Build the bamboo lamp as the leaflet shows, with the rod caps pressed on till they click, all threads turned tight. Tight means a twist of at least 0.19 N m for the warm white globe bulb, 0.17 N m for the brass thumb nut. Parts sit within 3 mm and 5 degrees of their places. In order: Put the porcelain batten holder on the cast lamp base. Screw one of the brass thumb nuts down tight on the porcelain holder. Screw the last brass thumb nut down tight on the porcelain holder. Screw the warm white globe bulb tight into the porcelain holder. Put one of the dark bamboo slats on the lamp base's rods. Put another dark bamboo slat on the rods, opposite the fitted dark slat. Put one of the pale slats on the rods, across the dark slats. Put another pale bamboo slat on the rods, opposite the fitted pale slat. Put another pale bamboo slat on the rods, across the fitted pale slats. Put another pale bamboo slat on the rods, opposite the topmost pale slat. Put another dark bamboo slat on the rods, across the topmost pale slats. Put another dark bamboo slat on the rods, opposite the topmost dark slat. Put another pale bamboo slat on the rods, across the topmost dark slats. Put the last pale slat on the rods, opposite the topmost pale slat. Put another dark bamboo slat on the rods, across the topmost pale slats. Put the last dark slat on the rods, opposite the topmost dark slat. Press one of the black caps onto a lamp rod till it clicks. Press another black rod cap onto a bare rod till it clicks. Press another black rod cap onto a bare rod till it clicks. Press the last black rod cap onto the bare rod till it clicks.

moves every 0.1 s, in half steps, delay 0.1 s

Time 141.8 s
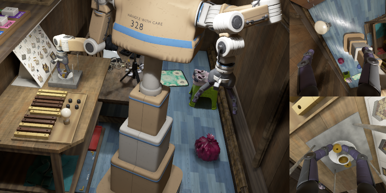C535 R395761668499600500413500550022t500479645i500517646e450688633 L580662474500600500408500540126t500575646i500426647e617585511

R502498503500390500500t500502500i500499499
R501498502500390500500
R501498502500400500500t500499500i500500501
R500498503498440501500t500506498i500490497
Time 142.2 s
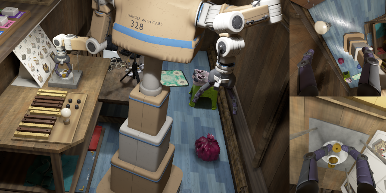C535 R395761668500600500404500472021t500479645i500517645e453688637 L580662474500600500408500540126t500575646i500426647e617585511

R500498503498486501500t500513495i500479491
R501498502498542501500t500518493i500474487
R501498502500586500500i500475488
R501498502500606500500
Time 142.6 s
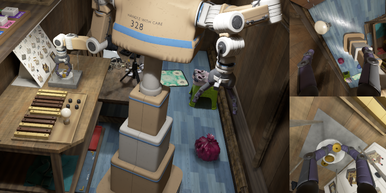C535 R395761669500600500409500459019t500480645i500515645e453688637 L580662474500600500408500540126t500575646i500426647e617585511

R501498502500608500500t500516494i500476489
R502498499500606500500i500477489
R502498499499600498500t500511496i500482493
R502498499499568498500t500504499i500494498
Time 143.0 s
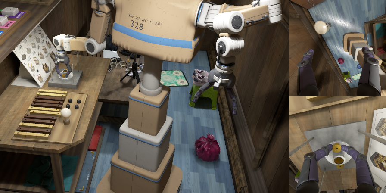C535 R395761669499600500406499534018t500480645i500515645e451688634 L580662474500600500408500540126t500575646i500426647e617585511

R502498499500522500500t500499500i500501500
R502498499500462500500t500498500
R503498500500414500500
R501498502500394500500
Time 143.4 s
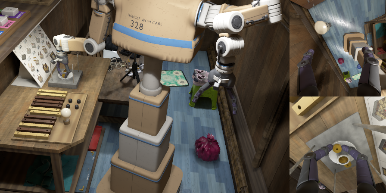C535 R395761669500600499413500550022t500479645i500518646e450688633 L580662474500600500408500540126t500575646i500426647e617585511

R502498503500390500500
R502498503500388500500
R501498502498396501500t500503501i500502501
R501498502498438501500t500501500i500497499
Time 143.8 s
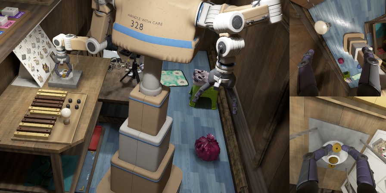C535 R395761669500600500404500473023t500478645i500517646e453688637 L580662474500600500408500540126t500575646i500426647e617585511

R500498500498488501500t500508497i500486495
R498498501500544500500t500514494i500477490
R500498503500586500500t500511496i500484493
R501498502500606500500t500512496i500483493
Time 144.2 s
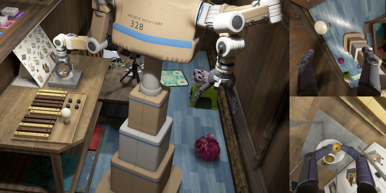C535 R395761669500600500409500459018t500480645i500514645e453688637 L580662474500600500408500540126t500575646i500426647e617585511

R501498502500606500500t500513495i500482492
R503498500500608500500t500515495i500480491
R502498499500600500500t500511496i500484493
R502498499500566500500t500503499i500494498
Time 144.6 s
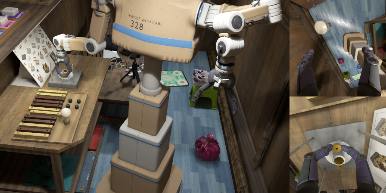C535 R395761669500600500406500534018t500480645i500514645e451688634 L580662474500600500408500540126t500575646i500426647e617585511

R502498499500520500500t500498500i500501500
R502498499500462500500t500497500i500501500
R502498499502414499500
R501498502500394500500t500499500
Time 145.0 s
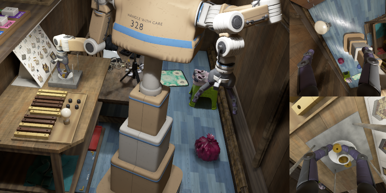C535 R395761669499600500414500550022t500478645i500517646e451688633 L580662474500600500408500540126t500575646i500426647e617585511

R501498502500388500500t500503500
R501498502500386500500t500503500
R501498502498394501500
R500498503498434501500
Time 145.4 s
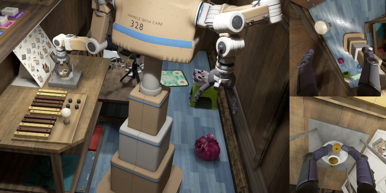C535 R395761668500600501407500464022t500479645i500517646e453688638 L580662474500600500408500540126t500575646i500426647e617585511

R500498503498478501500t500502500
Rt500503499
hold
Rt500503500i500498500
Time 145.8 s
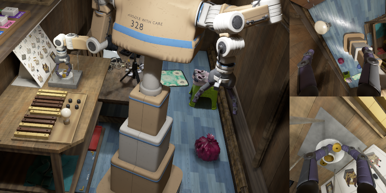C535 R395761669500600500415500447022t500479645i500517646e453688638 L580662474500600500408500540126t500575646i500426647e617585511

R498498501500502500500t500508498i500489496
R498498501500510500500t500511496i500484494
R500498503500546500500t500512496i500484494
R500498503500586500500i500484494
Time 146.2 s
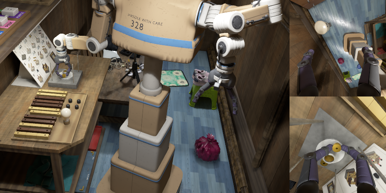C535 R395761669500600500408500460018t500480645i500515645e453688637 L580662474500600500408500540126t500575646i500426647e617585511

R501498502500604500500t500514495i500483493
R501498502500608500500
R500498500499608498500t500513495
R502498499499600498500t500509497i500488495
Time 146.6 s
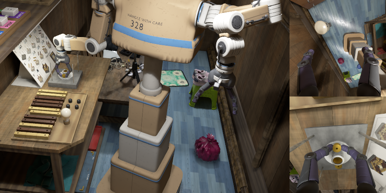C535 R395761669499600500403499525018t500480645i500515645e452688635 L580662474500600500408500540126t500575646i500426647e617585511

R502498499500568500500t500503499i500496499
R502498499502520499500t500499500i500501500
R502498499502460499500t500497500i500502500
R503500500500414500500
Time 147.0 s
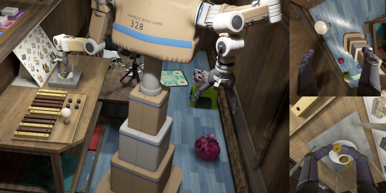C535 R395761669500600500418500557021t500479646i500517646e450688633 L580662474500600500408500540126t500575646i500426647e617585511

R503500500500394500500
R502498503500390500500t500501500i500501500
R501498502498388501500i500502500
R501498502498396501500t500504501i500500501
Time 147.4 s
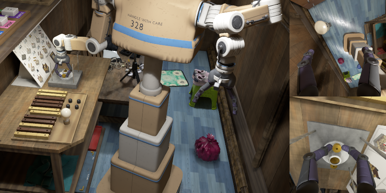C535 R395761668500600500401500484023t500478645i500518646e453688636 L580662474500600500408500540126t500575646i500426647e617585511

R500498503498436501500t500502500i500497500
R500498503500486500500t500508497i500487496
R498498501500544500500t500514494i500479491
R498498501500586500500t500509496i500489495
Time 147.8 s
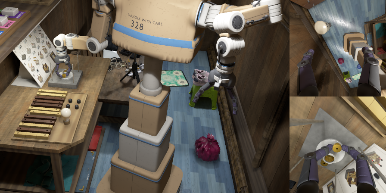C535 R395762669500600500412500453020t500479646i500516646e453688638 L580662474500600500408500540126t500575646i500426647e617585511

R498498501498604501500t500508497
R500498503500608500500t500510496i500487495
R501496502500610500500t500513495i500483493
R501496502500602500500t500510496i500486494
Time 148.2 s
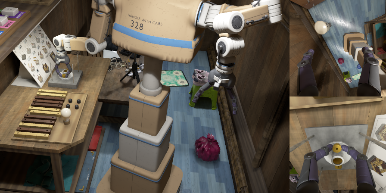C535 R395762669500600500403500525019t500480645i500515645e452688635 L580662474500600500408500540126t500575646i500426647e617585511

R501498502500566500500t500503499i500495498
R502498499500522500500t500498500i500501500
R502496499500462500500t500498500i500501500
R503498500502416499500
